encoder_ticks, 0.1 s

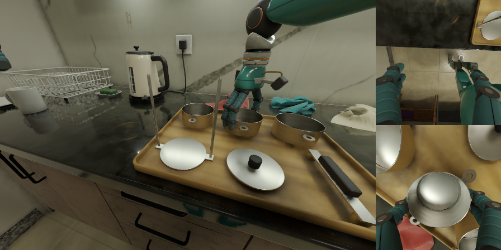R joints 93 20 -83 49 94 -81 -92, 571 -27 893, 1 -1 -100, -76 65 -1, 98, tips 0 -58 146, 12 57 146, -12 57 146. L joints 10 115 11 131 -63 83 -46, 275 343 1065, 0 0 -100, 0 -100 0, 126, tips 0 75 145, 12 -74 147, -12 -74 147. Torso joints 486. Base. Head 18 30. Camera 194 27 1068, 82 26 -50, 30 -95 0
3106,2276,1104,2604,3112,1132,997,98,0,-58,146,12,57,146,-12,57,146,2157,3358,2168,3541,1332,2989,1527,126,0,75,145,12,-74,147,-12,-74,147,486,0,0,2048,2249,2392

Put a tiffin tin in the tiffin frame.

3115,2284,1110,2613,3115,1121,1001,83,0,-28,145,12,32,146,-12,32,146,2158,3357,2168,3541,1332,2990,1528,126,0,75,145,12,-74,147,-12,-74,147,487,0,0,2048,2249,2392
